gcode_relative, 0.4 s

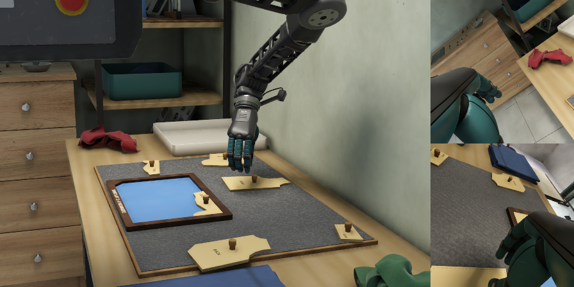R 304 -484 73, 1 -1 -100, -83 55 -1, 29, tips 15 25 124, 21 69 125, 4 68 125, -12 69 122. L 460 -4 332, 0 0 -100, -100 0 0, 96, tips 15 12 123, 21 -106 124, 4 -106 125, -13 -107 122. Base. Camera -971 -9 478, 93 -29 -25, -29 -96 1

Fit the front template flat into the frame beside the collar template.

T1 G91 G1 X20.0 Y-26.2 Z-8.5 A0.6 B0.3 C2.5 S28.3
